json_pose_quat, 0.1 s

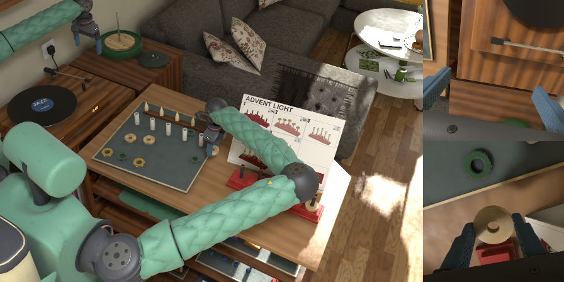R 764 -155 108, 0 0 -100, 100 4 0, 50. L 859 545 290, 0 0 -100, 0 100 0, 110. Camera -399 -708 1361, 66 32 -69, 49 -87 6
{"right": {"position": [0.764, -0.155, 0.108], "rotation": [0.000, 0.694, 0.720, 0.001], "gripper": 0.050}, "left": {"position": [0.859, 0.545, 0.290], "rotation": [0.001, 0.000, -1.000, 0.001], "gripper": 0.110}}

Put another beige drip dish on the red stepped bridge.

{"right": {"position": [0.763, -0.206, 0.125], "rotation": [0.000, 0.695, 0.719, 0.001], "gripper": 0.041}, "left": {"rotation": [0.001, 0.000, -1.000, -0.001]}}
